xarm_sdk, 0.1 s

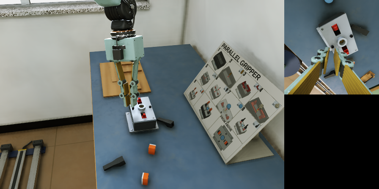R 736 225 119, 3 -34 -94, 81 -55 22, 15. Camera 628 -513 710, 16 78 -60, 98 -20 1
arm.set_servo_cartesian([735.5, 224.8, 118.7, 167.0, 15.0, 52.5])
arm.set_gripper_position(75)

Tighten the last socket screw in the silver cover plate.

arm.set_servo_cartesian([736.3, 218.6, 115.7, 176.1, 3.5, 40.4])
